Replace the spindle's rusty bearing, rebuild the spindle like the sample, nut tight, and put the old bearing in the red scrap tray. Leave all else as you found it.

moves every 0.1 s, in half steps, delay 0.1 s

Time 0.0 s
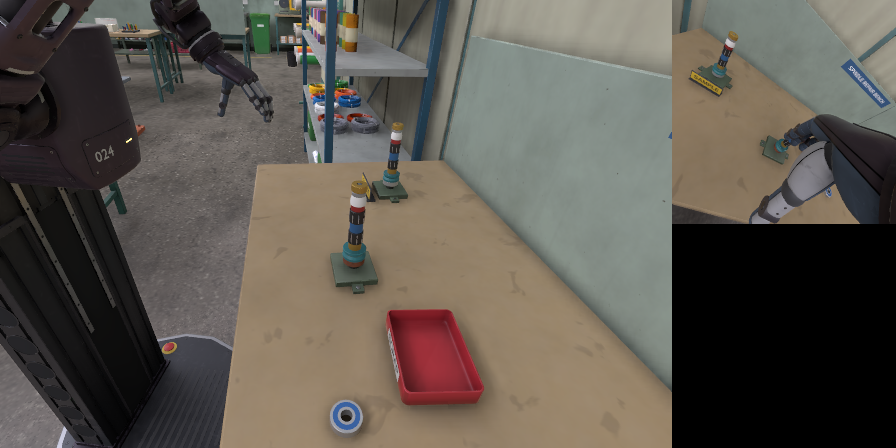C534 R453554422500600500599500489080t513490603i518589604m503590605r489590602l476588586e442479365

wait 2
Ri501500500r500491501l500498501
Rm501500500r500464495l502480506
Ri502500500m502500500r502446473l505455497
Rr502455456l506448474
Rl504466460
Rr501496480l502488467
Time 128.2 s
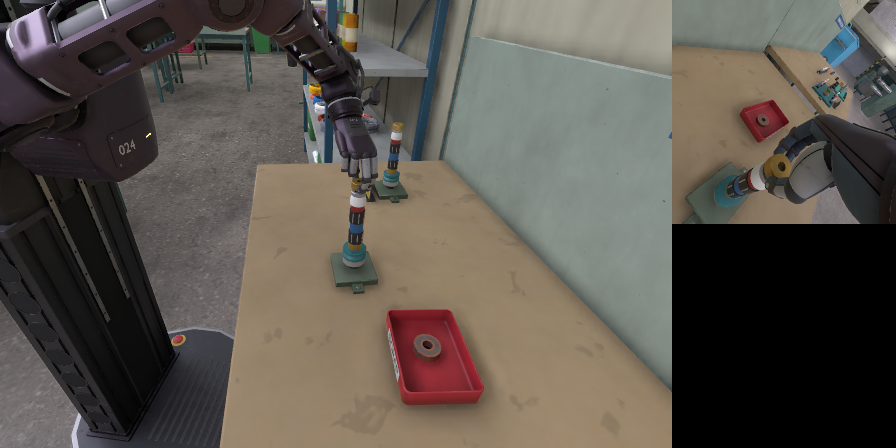C534 R511575391501600500537500407022t513521604i520555605m505556605r491536547l482535543e464499368

R496502502499462501500t500502500i500499500m500499500e509500460
R496502502499428501500t500498500i500501500m500502500e516506420
R499500501500400500500t499496500i500503500m500504500e511504397
R499500501503384500500t498493500i500507500m500507500r500500501l500500501
R499496501500380500500t498493500i500508500m500508500r500499503l501498502e498512383
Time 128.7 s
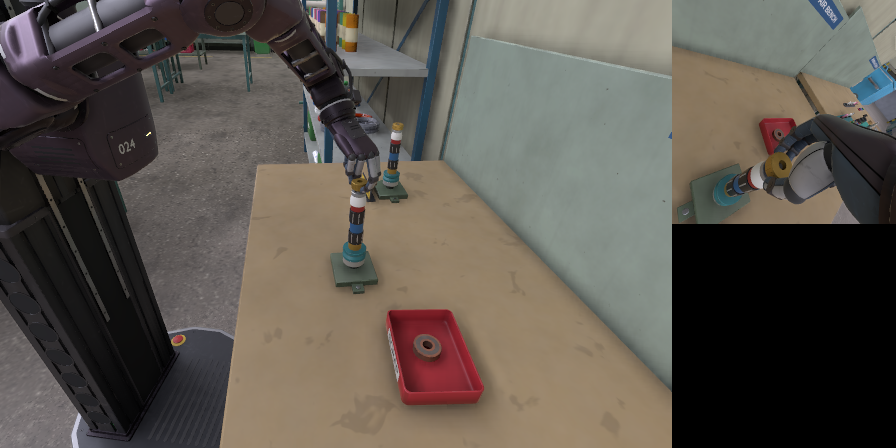C534 R511576391500600499574500432026t514519604i520558605m505558605r491536547l482535543e466500354

R497496503500380500500t499496500i500506500m500505500r501497504l500498505e500544371
R499498501500380500500r500499505l500499503
R500500497501386499500l500500502
R499500499500390500500r500499503l501500501
R499498501500398500500r500500502l501500501
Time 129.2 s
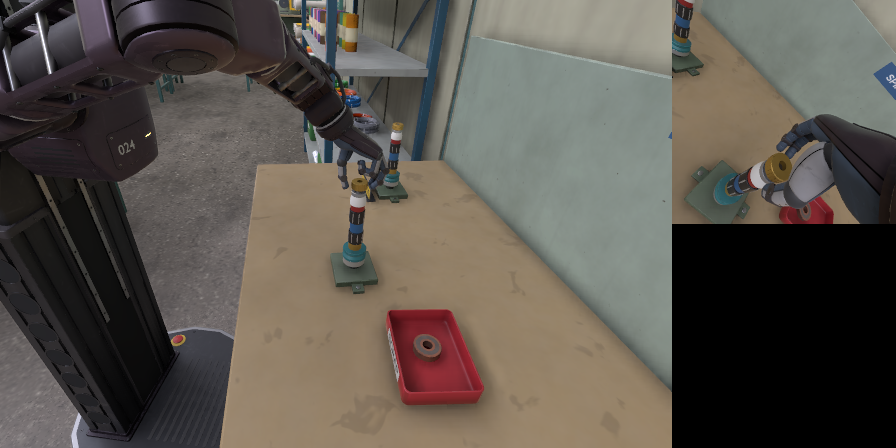C534 R511576391500600499596500528039t512513604i520565605m505565605r491534552l481533547e465507327

R500496503501410501500m501500500r500500502l500500501
R502498504503416500500t500505500i500495500m501496500r500500502l500500503e505566470
R503498503501412499500m500495500e514604478
R500500500499404499500t500505500i500495500r500500501
R499500499500396500500t500504500i500495500m500495500
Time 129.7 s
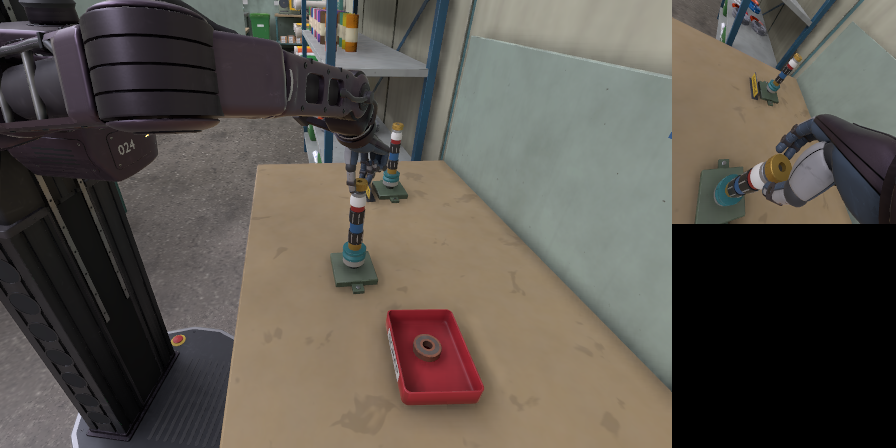C534 R511575392500600500547500588033t512516604i520562605m505562605r492533555l482533550e464520317

R497500503500386500500t500504500i500495500m500495500
R497500506500398500500t500504500i500495500
R496498504500422500500t500504500i499500500m500501500e523510567
Rt500503500i500498500m500499500
R497498500499506499500t500509498i499496499m500497499r500500499l500500498
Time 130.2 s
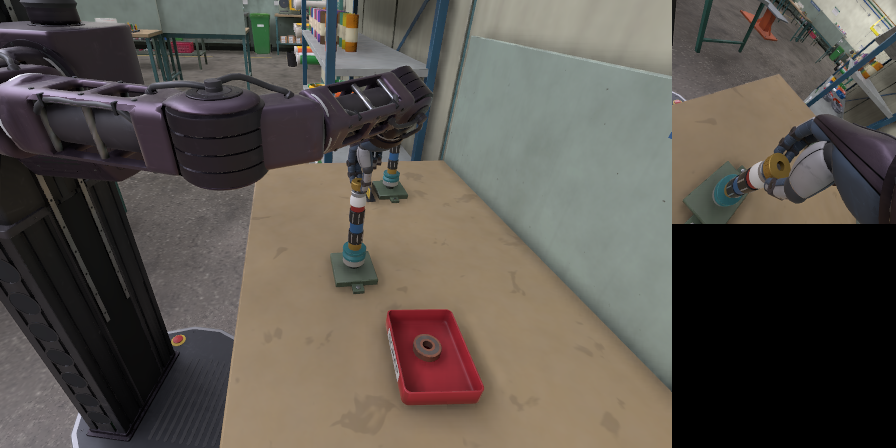C534 R511575392499600500465500594025t513519605i520557606m505557605r492534556l482533550e470533330

R499500501499548499500t500511497i499493498m500494498r500500497l501500498
R500500500499586499500t501509498i499495499m500496499e475478429
R500500500500606497500t502510498m500496499l501500498
R497498500501606499500t503511497i499494498m500495498r500500498e470438444
R497498503501600499500t503512497i499493498r500500498l500500498
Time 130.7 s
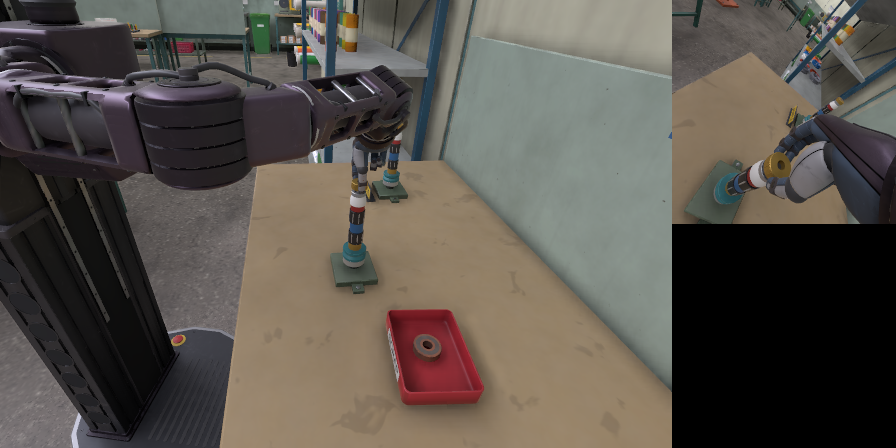C534 R511575391500600499509501600022t511522604i520557606m505557605r492534553l482533548e467528320

R497498503501592499500t503513497i499492498m500494498r500500498l500500498
R495498503500586500500t503513496r500500498e493448510
R496498502501588501500r500500498l500500498e502484513
R497498503500600500500t505513497r500500498
R497498503501610499500
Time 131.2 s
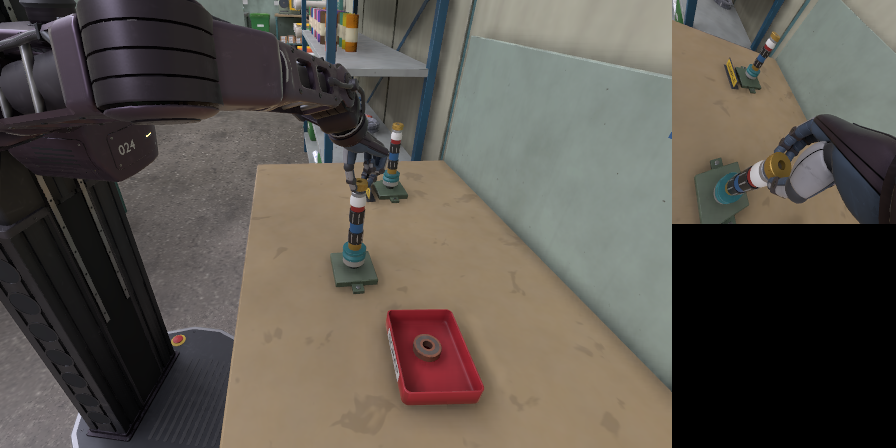C534 R511575391499600499578501563022t510523604i520557605m505557605r492533550l482533545e464515318

R499498504500616497500r500501498l500501498e521474575
R499498504500620500500e517450604
R497500506499622499500e506428631
R499498504499620499500e496436642
R500498503497622500500e492462635
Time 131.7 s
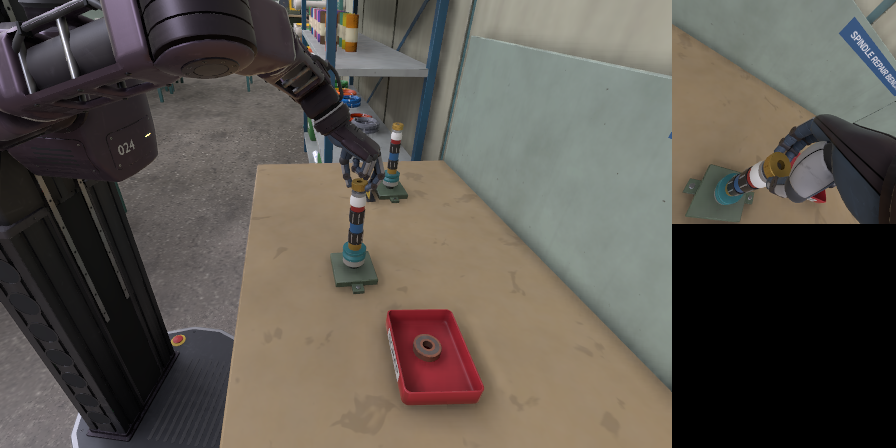C534 R511575391500600501595501469022t512522604i520557605m505556605r492534548l482534543e467506339

R500498503499614501500r500501500l500501500e487478628
R500498503499590499500e483486606
R500498503499554499500t503510498i499495499m500496499e484490569
R499498501500510500500t501503500i500499500m500499500l500499500e494496519
R499498501499472501500t500499500i500501500m500501500r500499500e504500471
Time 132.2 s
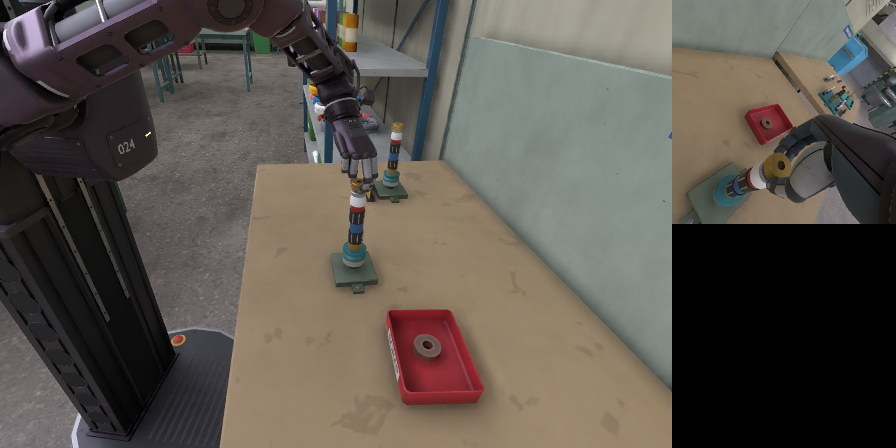C534 R511575391501600500542499409022t511522604i520557605m505556605r492535548l481535543e464499366

R499500501499428501500t500497500i500503500m500503500e516510420
R501500501500398500500t500495500i500505500m500505500
R500498503501384501500t501492500i500508500m500509500r500499503l501499502e501498391
R497498503500380500500i500506500m500507500l501499504e499516384
R496500502500380500500t501497500i500503500m500504500r500500506e500546371
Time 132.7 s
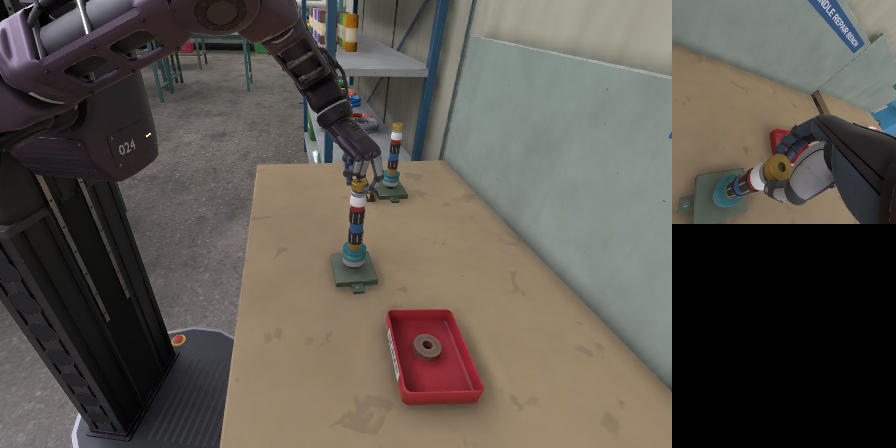C534 R511575391500600500587500451033t512516605i520562606m505562605r492534548l481534543e466499349

R499500499500382500500
R500498497500386500500l500500501
R499500501500392500500r500500502l500500501
R499500501500402500500l500500501
R500500503500412500500l500500501
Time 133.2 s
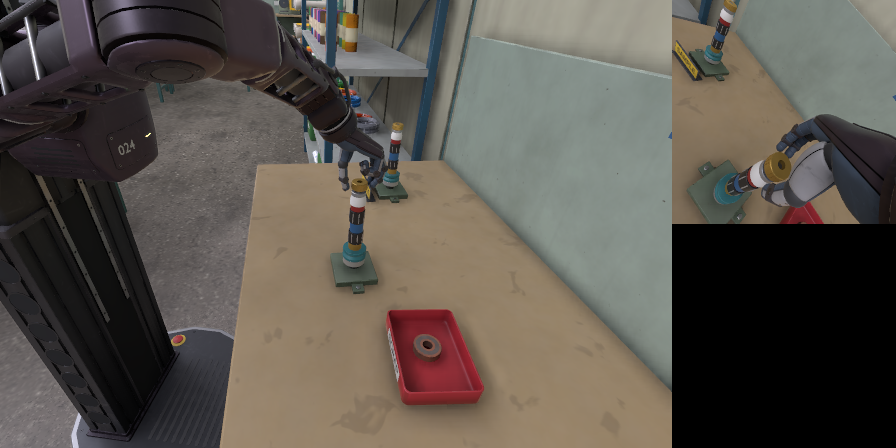C534 R511575391500600499588500548040t512513605i520566606m505566605r492534554l482533547e464508323

R503498503500416500500t500505500i500494500m500495500l500500502e505572467
R503498503500410500500e514608478
R500500500500404500500t500505500i500493500m500495500
R497502500500394500500t500505500i500493500m500495500
R496500504500386500500t500505500i500493500m500495500
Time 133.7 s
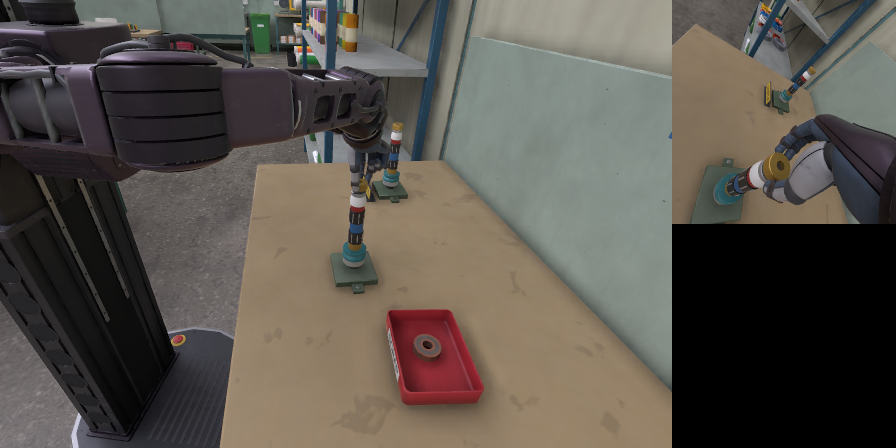C534 R511575391500600499529501596030t513517605i520560606m505561605r492533555l482533549e465526318

R496500504500400500500t500505500i500498499m500495500e530526575
R497498503501428499500t500501500i499497499m500499500
R499500501500468497500t499508498i499495499m500498499
R499500501499508499500t499513496i499492498m500496497r500500498l500500498
R500500500497552500500t499517495i499491498m500494497l501500498
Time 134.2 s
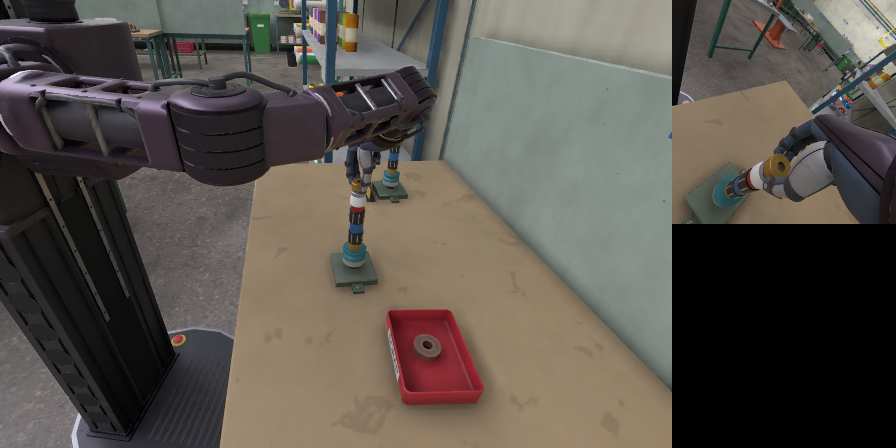C534 R511575391500600501461499592024t514520605i520556606m505557606r492533555l482533550e471533331

R501500501499588499500m500494498r500500497e473472428
R501498501499606499500m500493498l501501498
R501498501500606497500r500500498
R501500501501598499500t501515496i498491498r500500498l500500498e477428474
R501498501501592499500
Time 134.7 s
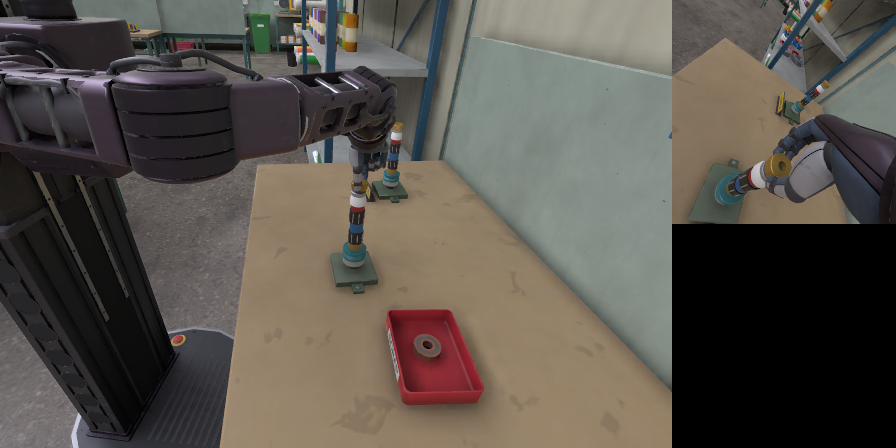C534 R511575391500600499528501596022t512522604i521555606m506557605r492533552l483534547e466525318

R499500501500588500500r500500498l500500498e492448509
R499500501500590500500e502482513
R500500500501600499500
R500500500501610499500t503515496r499501498l500501499
R500500500500618500500e521468581
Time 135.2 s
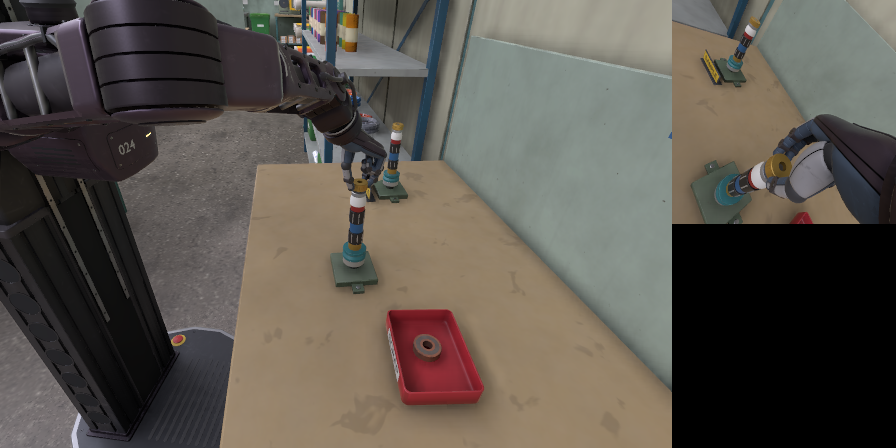C534 R511575392500600500589500546022t512522604i520555606m506557605r492533549l482534544e465515320

R499500501500620500500e516444608
R497500500497620500500e504426633
R497500500499622499500e495438638
R499500499500622500500e492464632
R497500500500610500500e485480621
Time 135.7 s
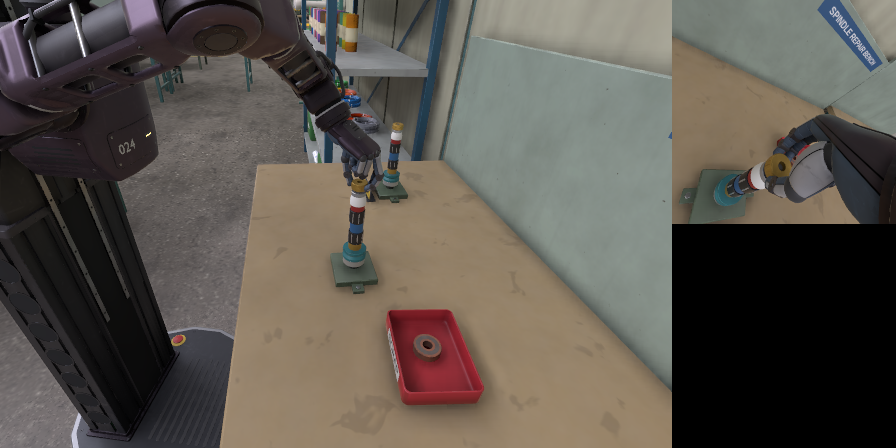C534 R511576392500600500585500448022t513521604i520555606m506557605r491534548l482535544e467503347

R497498500500582500500e483486597
R496498502500552500500e484492566
R496498502500524500500
hold
hold
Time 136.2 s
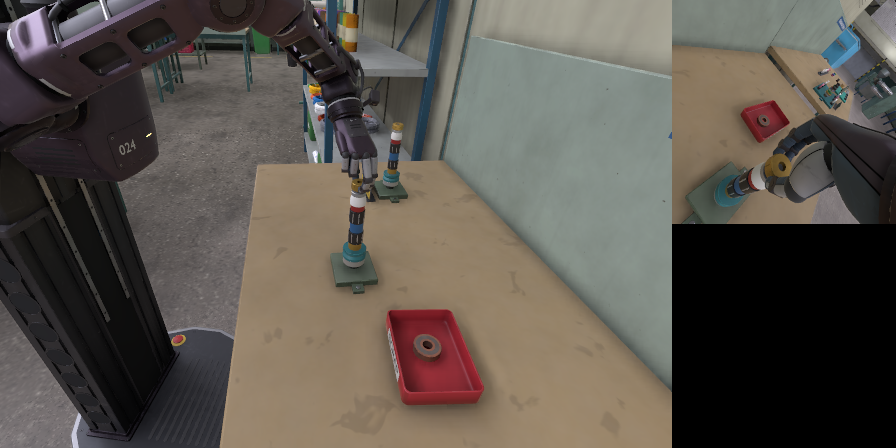C534 R511575392500600500537500407022t513521604i520555606m506557605r491534548l482535544e464500368

R497500500500482500500t501510498i499494499m499496499r500501500l500500499e503496481
R497500500500462500500t500502500i500499500m500499500r500501500l500500499e509498457
R496500499501428501500t500498500i500502500m500502500r500499500l500500501e515504417
R497500500501400501500t499497500i500503500m501504500r500499500l500500501e510502396
R497500500500384500500t499494499i500508499m500507499r500499501e503500389
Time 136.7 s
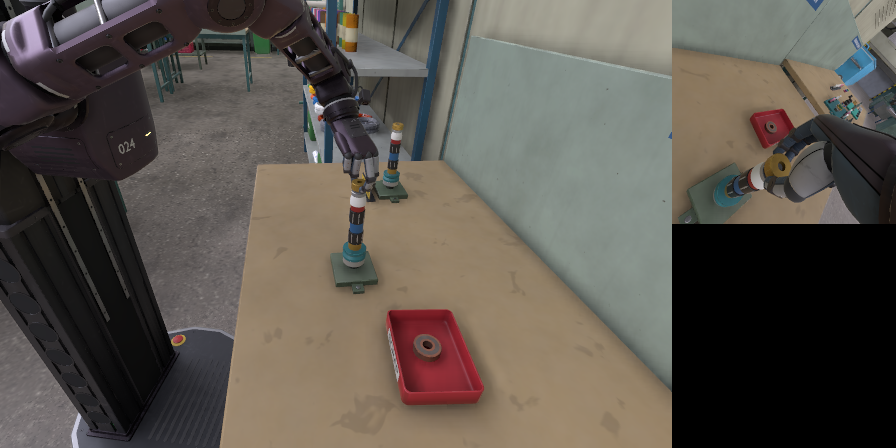C534 R511575392500600499559499419024t514520605i520556606m505557605r492535548l482535543e465500360

R497498503500380500500t499492500i499510499m500507500r500499502l500500502e499514384
R497498503500380500500t499495500i500507499r500501504l501499504e500544371
R499500501500380500500t500498500r500500504
R500500497501384499500i500499500l500500502
R497500500501390501500i500499500r500499502l500500501
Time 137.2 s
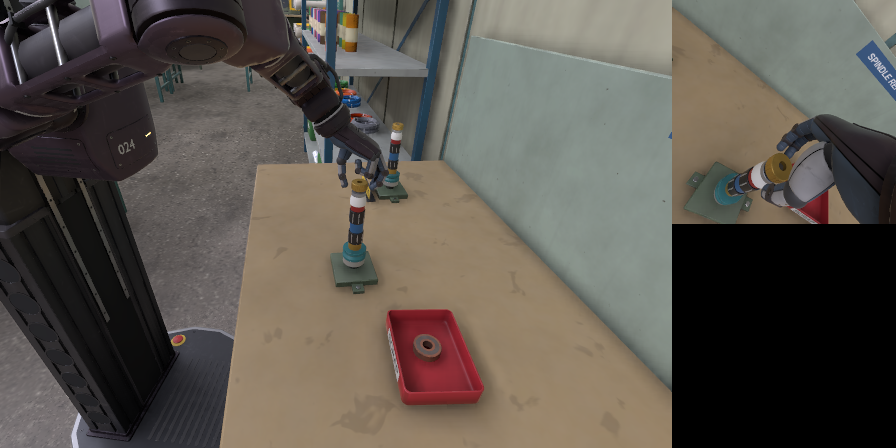C534 R511576392500600499600500509040t513513605i520566605m506565605r492534552l482534547e465505331

R499498501501400501500r500500502l500500501
R500498503500410500500
R503498503501416499500t500505500i500495500m500495500r500501502l500499502e505566470
R502498504500412500500e513606477
R500500500500404500500i500495500m500495500r500500501
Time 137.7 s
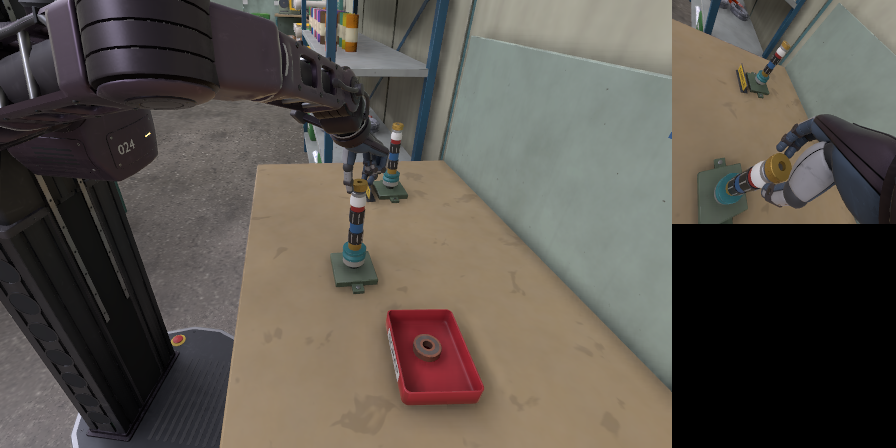C534 R511575392500600499559501581038t513514604i520564605m506565605r492534554l482534549e464514318

R497502500500394500500t500504500i500495500m500495500
R497500503500388500500t500504500i500495500m500495500
R497500506500396500500i500495500m500495500e531528576
R497498503501424499500t500504500i500499500m500501500
Rt500503499i499498499m500499499
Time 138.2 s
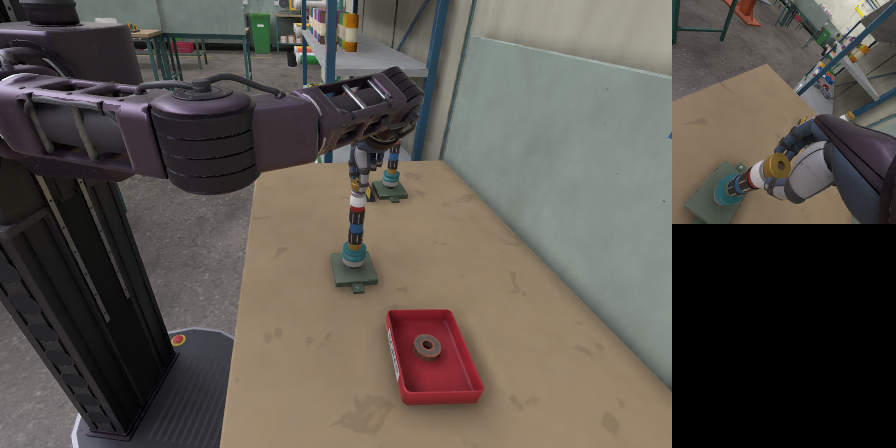C534 R511576392500600500476500597025t513520605i520557606m505557605r492534555l482533550e470532327

R496500499499506499500t500510498i499496499m500497499r500500498l501500499
R497500500499548499500t500513497i499493498m500493498l501500498
R500500500499586499500t501510498i500494499m500495499r500500497e473474428
R499498501500604500500t502511497i499494498m500494498l501500498
R499498501500606500500t503512497i499493498r500500498l501500498
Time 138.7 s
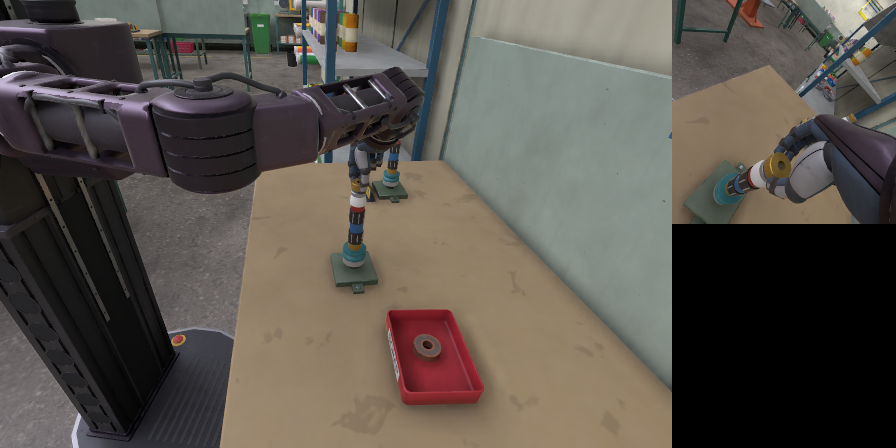C534 R511576391501600499490501599023t511522604i520557605m506557605r492534553l482533548e468531324

R499498501501600499500t503513497i499492498m499493498r500500498e479424476
R497498503501592499500r500500498l500500498
R496498502501586499500t503514496r500500498l500500498e490446505
R497500503501588501500i498491498r500500498e502484513
R497500503501600501500m500493497r500500498l500500498
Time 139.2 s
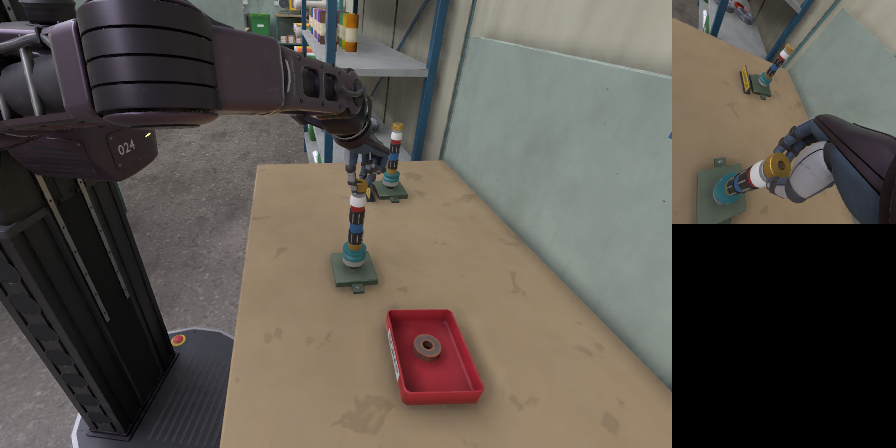C534 R511576391500600499567500574022t511522604i521557605m505556605r492533550l483533546e464515318

R497498503500612500500
R499498504500618497500e523476577
R499500504499620499500e518454605
R497500503500620500500t504514497m500494498r500501499l500501499e505432629
R497498503500622500500e496436639
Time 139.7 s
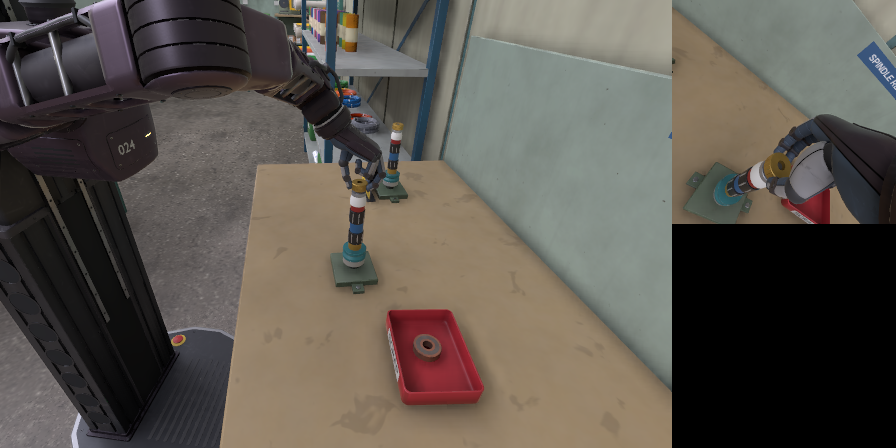C534 R511576391500600500600500490022t512522604i520556605m505556605r492533549l482533544e467510332

R499498501499622499500e493464634
R499498501497616500500e486478630
R499498504499588501500t504515496r499501499l500501500e483486606
R499498504500554500500t503511498i499495499m500497499e484490569
R497498503500510500500t501503500i500498500m500499500r500500501e495496517
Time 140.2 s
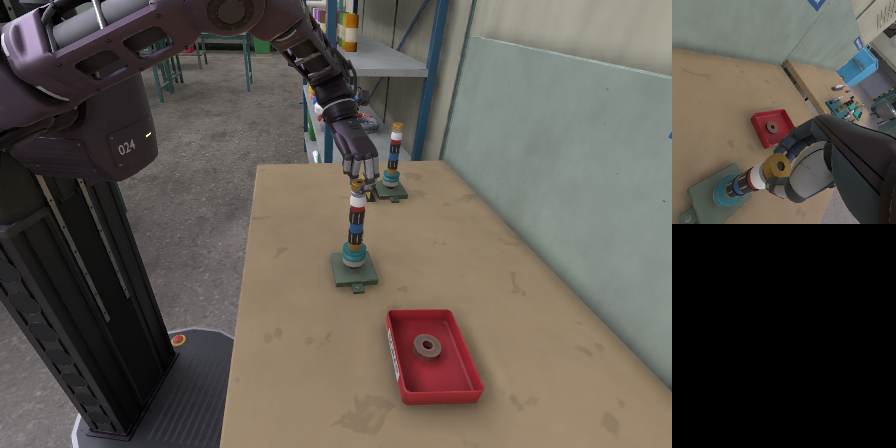C534 R511576391501600500549499413022t512521604i520556605m505555605r492534548l482534543e465500363

R499500501499472501500t500498500i500501500m500501500r501499501l500499500e504500471
R499500501500430503500t500496500i500503500m500503500e514508421
R499500501501398501500t500495500i500505500m500505500e510502396
R499500501500384500500t501493500i500509500m500509500r500500503l500500502
R497498503500380500500t501495500i500506500m501507500r499499503l500499503e499516384
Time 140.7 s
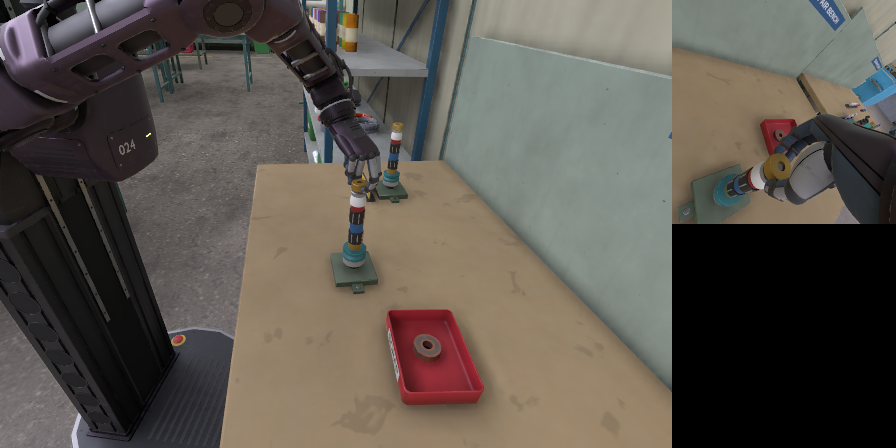C534 R511576391500600500575500433029t512518605i520559606m504559605r492534548l482534543e466500353

R496498504500380500500m501504500r499500506l501499505e500548368
R499500499500382500500
R500500497500386500500t500501500
R499500501500390500500r500500502l500500502
R500500503500400500500
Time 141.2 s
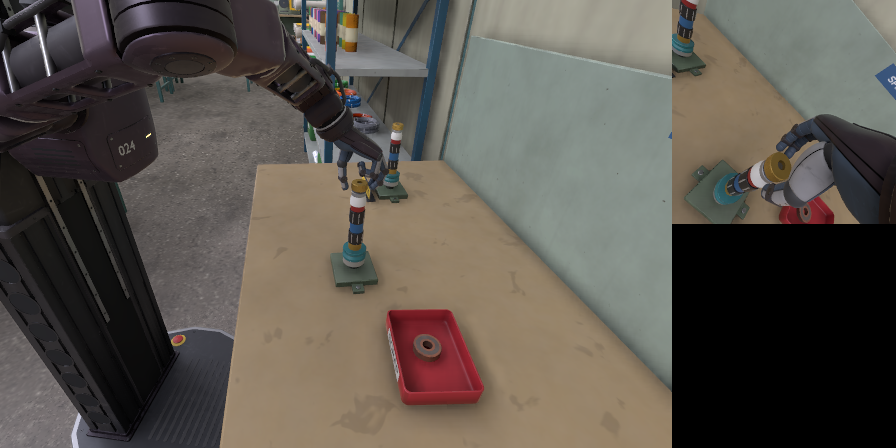C534 R511576391500600499595500530040t512513605i520565606m505565605r492534554l482533548e464507326

R501500501500410500500
R503498503501416501500t500505500i500494500m500495500l500500501e505568470
R500498503500412500500e513606477
R500500500500404500500t500505500i500493500m500495500
R500502500500396500500t500505500i500493500m500495500
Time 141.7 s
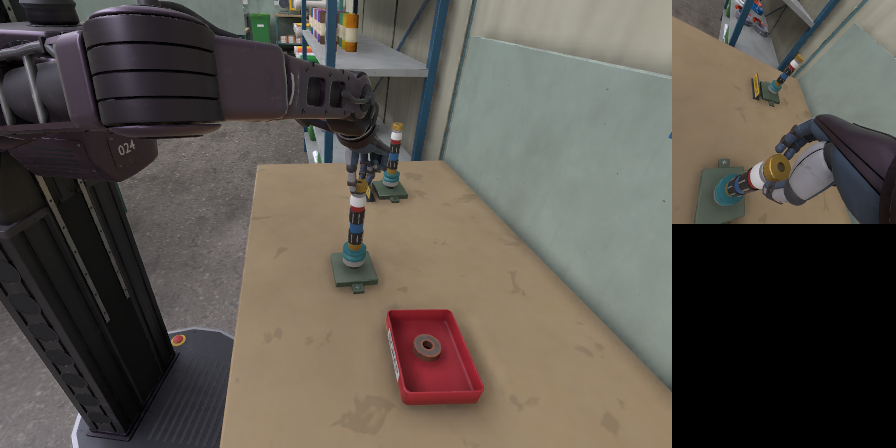C534 R511575392500600499545501589032t513517605i520561606m505562605r492533555l482532550e464521317

R499500504500388500500t500505500i500493500m500495500
R496500504500398500500t500505500i499498499m500495500e530524575
R496500502501426499500t500500499m500494500
R499500501500468497500t499505499i499495499m500498499
R499500501499510499500t499511497i499491498m500496498r500500498l500501499
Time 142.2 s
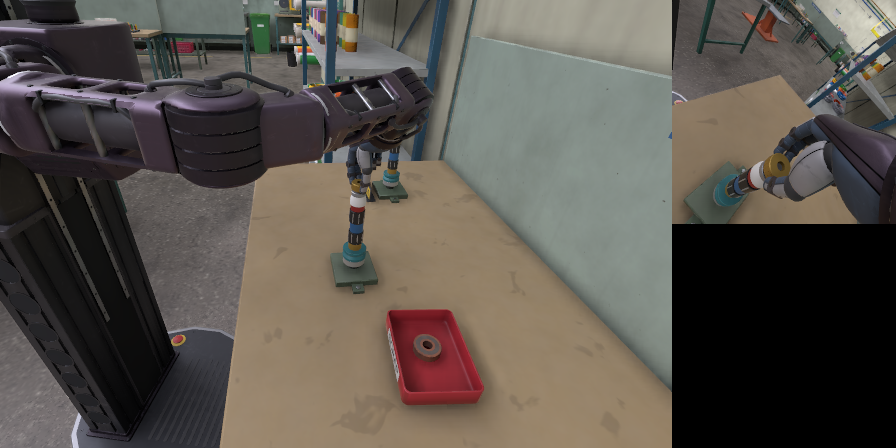C534 R511576392500600501464499593024t514520605i520557606m505556606r492533555l482532550e470533330

R499500501497552500500t499514497i499491499l501500498
R500500500499590499500m500496498r500500497e475470429
R500500500499606499500t501513497l501500498
R500500500501604499500t502514497i499492498m499494498r500500498l501500498
R501500501501598499500t503514496i499490497m499492497r500500498
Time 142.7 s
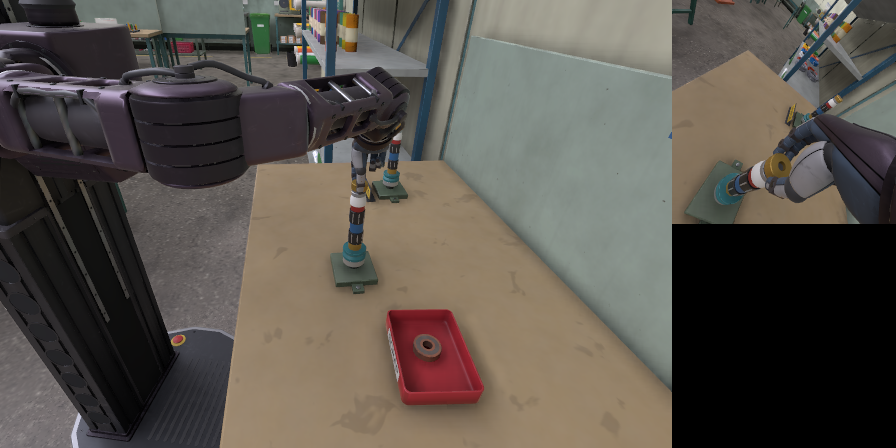C534 R511576391500600499511501599022t512521605i520556606m506557605r492533553l483533548e467528320

R499500501501592499500t503516496r500500498l500500498
R499500501500586500500i498490497r500500498l500500498e495446512
R499500501500590500500r500500498e504482514
R499500501500602500500r500500498l500500498
R499500501501612499500
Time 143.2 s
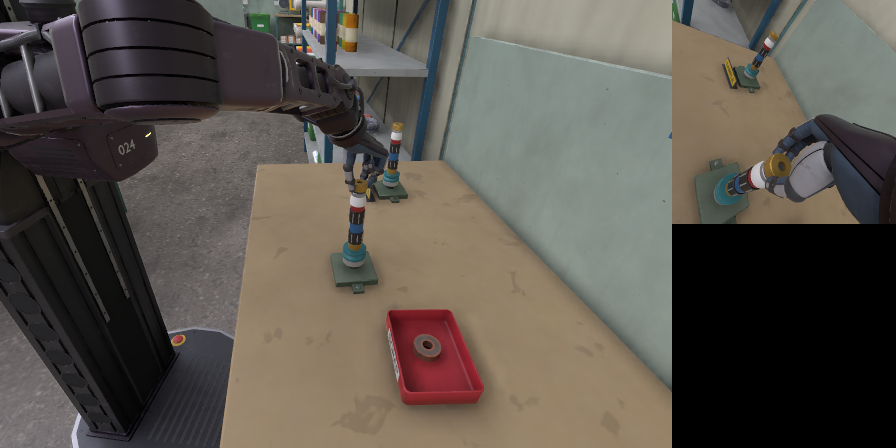C534 R511576392500600499579501562022t512521605i521555606m505556605r492533550l482533545e464515319

R499500501501618499500e521470581
R499500501500620500500e516444608
R499500501500620500500r500501499l500501499e504426633
R499500501500620500500e496440636
R497500500499620499500e492466632
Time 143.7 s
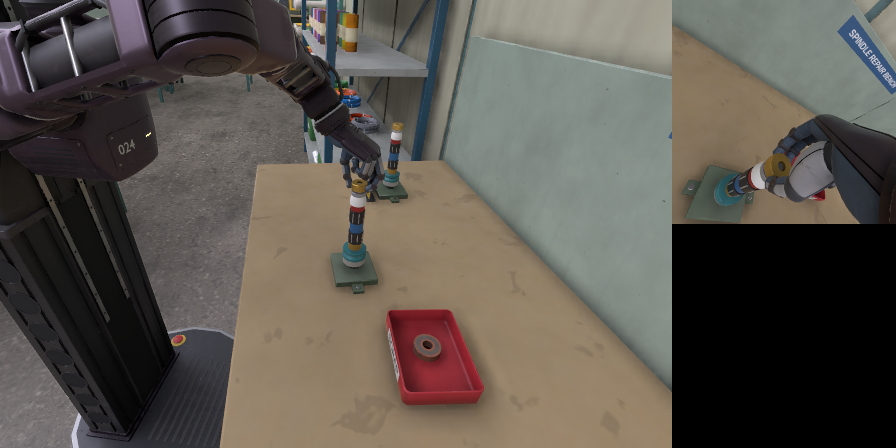C534 R511576392500600500594500467022t513521605i521555606m505556605r492533548l482533544e468506340

R497500500499610499500e485480621
R497498500500582500500i498490497r500501499l500501500e483486597
R497498503500552500500e485492565
R497498503500524500500
hold
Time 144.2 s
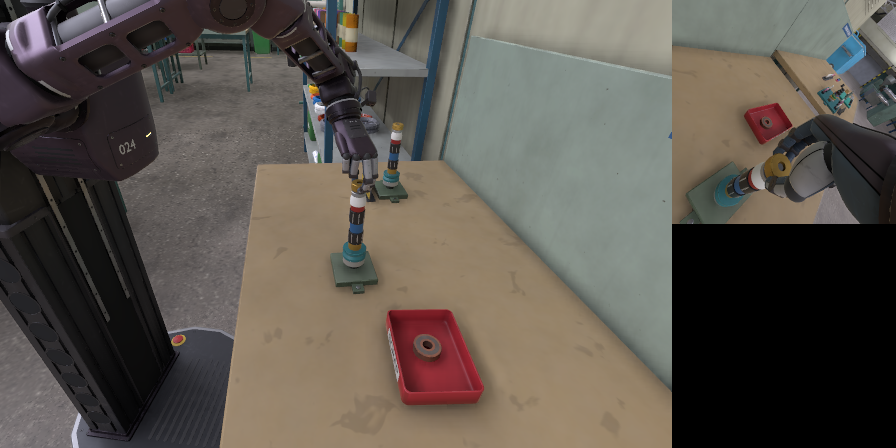C534 R511576391500600500541500409022t513521605i520555606m505556605r492535547l482535543e464500366

Rt504516496i498489497m500493498r499501500
hold
Rt503514496i498490497m500494498
R497500500500488500500t501506499i499495499m500497499
R497500500500472500500t499499500i500500499m500501500r501499500e504498469
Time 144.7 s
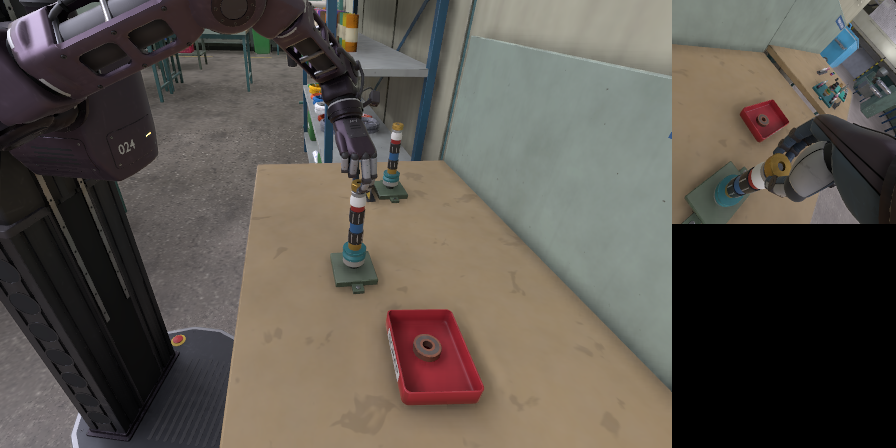C534 R511576392500600500537499407022t513522605i520555606m505556605r491536547l482535543e464500367

R497500500500440500500t499497500i500502500m500503500e512502433
R497500500500408500500t499496500i500504500m500505500e514508400
R499498501500388500500t499492500i500511500m500509500r500500502l500499502
R497498500501384501500i500510499m500506500r500499505l500499503e498506388
R497498503501380501500t500496500i500505500l501498503e500534374
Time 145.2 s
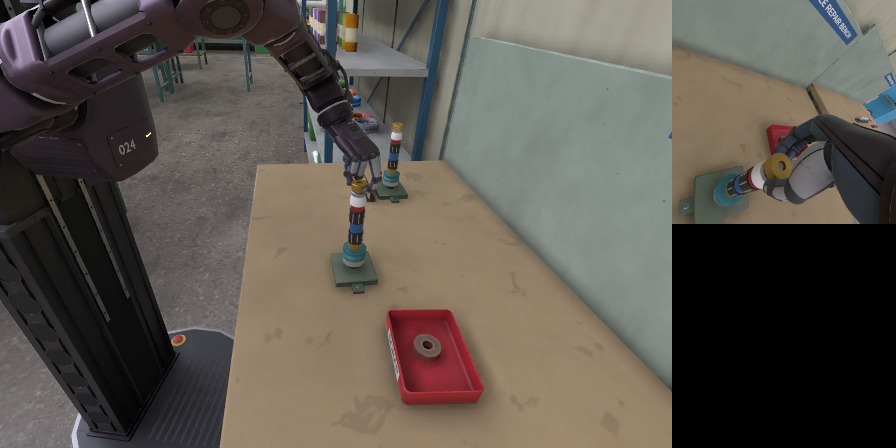C534 R511576391500600500583500444032t513517605i520561606m505562605r492535548l482535543e466500350

R499500501500380500500i500500499l501499504e496550373
R500500497501386499500t500501500r499500502
R499502499500388500500i500499500l500500503
R499500501500396500500r500500502
R500500503500408500500r500500502
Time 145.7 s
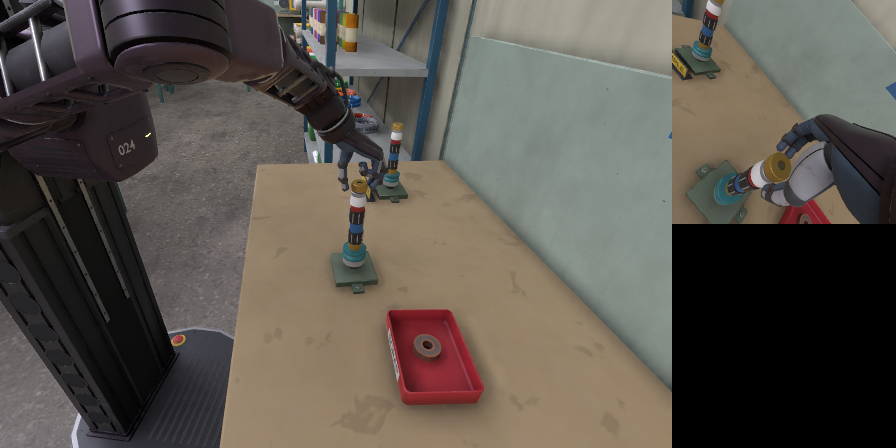C534 R511576391500600499591500541039t513513605i520565605m505565605r492534553l482533548e464508324

R503498503500416500500t500502500i500498500m501499500r500500502l500500501
R503498503500414500500t500506500i500494500m501495500e510590474
R501500501500408500500e515616486
R499502499500400500500t500506500i500494500m500495500
R497502500500390500500t500506500i500494500m500494500
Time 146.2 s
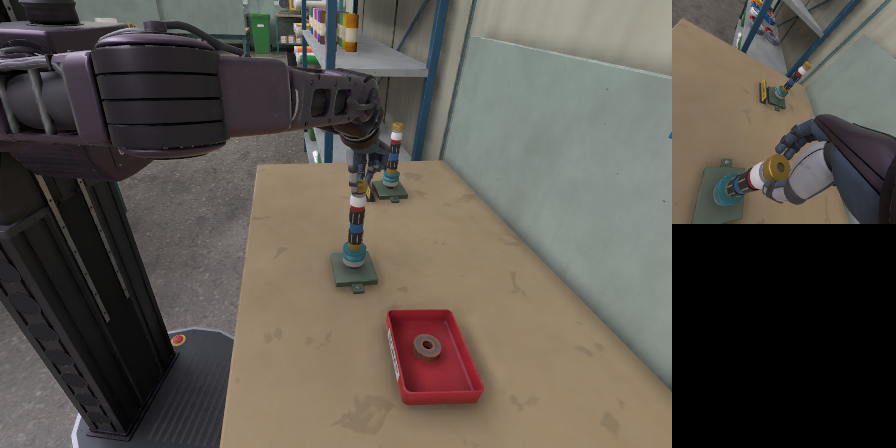C534 R511576391500600499536501593031t513517605i520561606m506562605r492534555l482533550e465524317

R496500504500390500500t500506500i500494500m500495500e531530576
R496500504500414500500t500506500i500499500m500499500
R497498503501452499500t500505498i499497499m500498499
R497500500499494499500t501512496i499495498m500497498r500500498l500500498
R499500501499534499500t501517494i499491497m499493497l501500498
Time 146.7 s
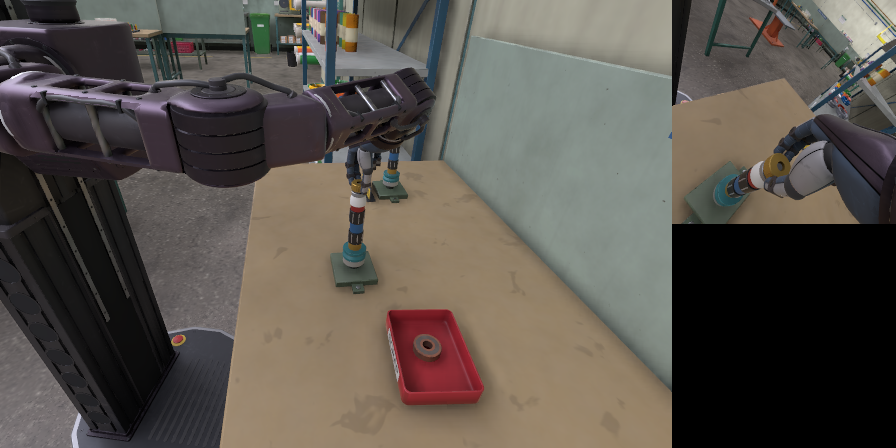C534 R511576392500600501462499592025t513521606i520558606m506558606r492534555l482533550e471533331

R499498501499576499500t501517495i499492498r500500497
R499498501499602499500l501501498e469458424
R499498501499606499500r500500498
R499498501501600499500r500500498l500500498e477422469
R497498503503594500500t503515496i498491498r500500498l500500498
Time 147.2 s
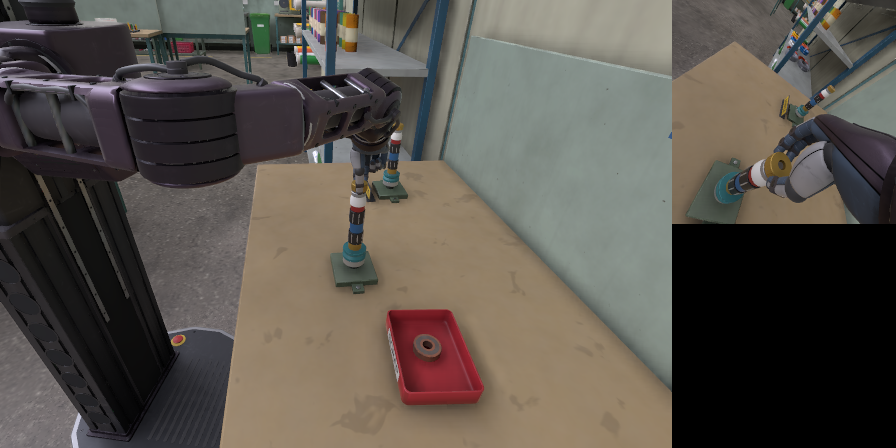C534 R511576391500600499522501598022t512522604i520557605m505557605r492534552l483534547e466526319

R497498503503590500500e489434506
R497498503501588501500r500500498l500500498
R497498503500596500500
R499498504500608500500
R500498503501616499500m501494498r500501498l500501499
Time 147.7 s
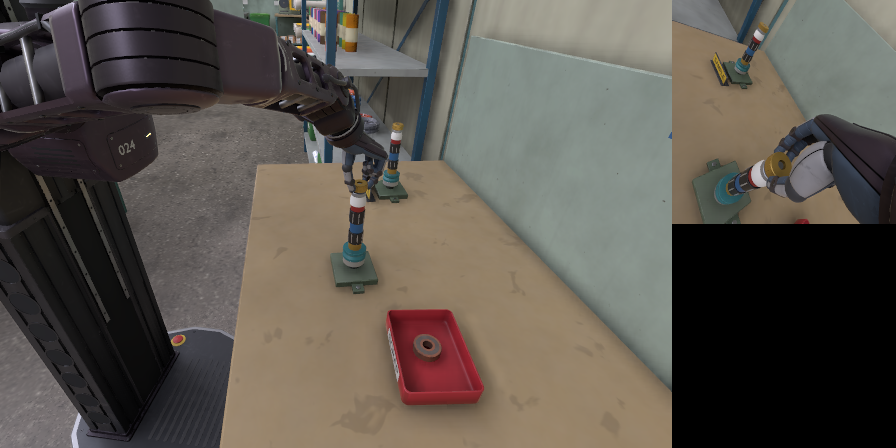C534 R511576391500600499585501553022t512523604i520557606m504557605r492534549l482533545e464512320

R500498503501620499500e522480587
R499500504500620500500e513454617
R499498504497622500500e499438639
R500498503497622500500e496460633
R499498501497622500500e489476632
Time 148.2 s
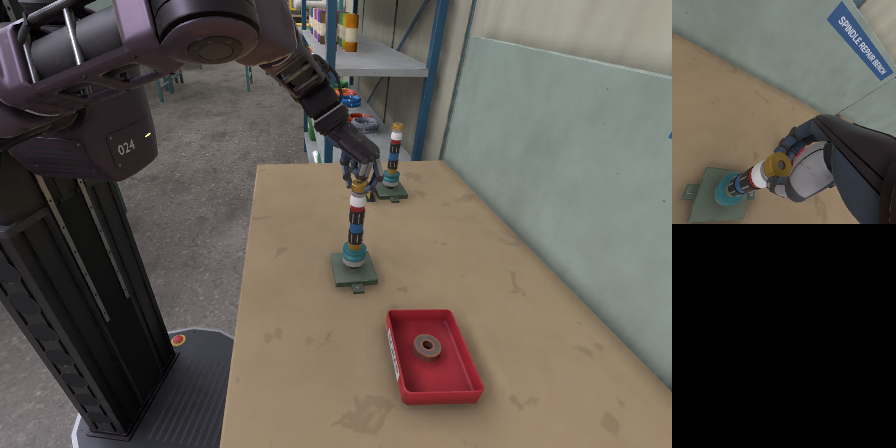C534 R511576391500600501590500457022t511522604i520557606m505557605r492534548l482534544e467504344

R499498501500598500500e483484611
R500498503500566500500t503514497i499493498m500496499r500501500l500501499e483490582
R499498501500524500500t502506499i500497500m500498500
R499498501499486501500t501499500i500501500m500501500r500499500l500500501e502500489
R497500500500440503500t501498500i500503500m500503500r500499500l500499501e513506434
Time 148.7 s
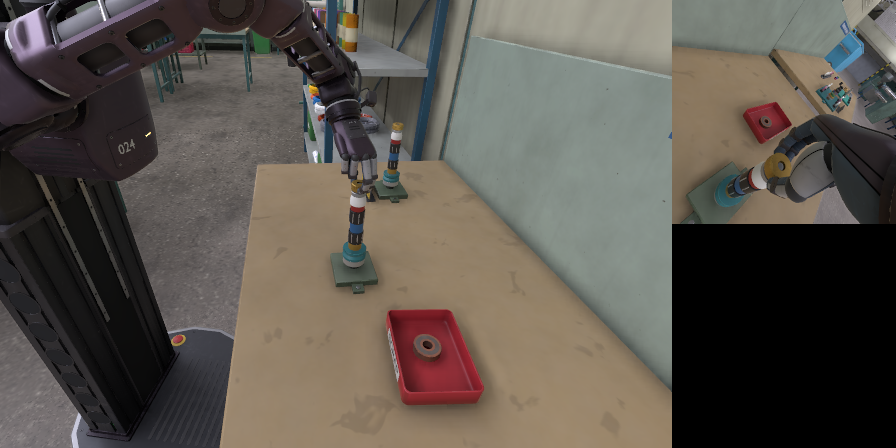C534 R511576391501600500542499409022t511521605i520556606m505557605r492535548l482535543e464500366

R499500501500406503500t500496500i500505500m500505500e513506399
R499498501501386501500t500492500i500509500m500509500r500500503l500500501
R497498503500380500500t501492500i500507500m500506500r500499503l500500503e500508387
R497498503500380500500t501496500i500504500e500540371
R499500501500382500500i500500499r500500504l500500503
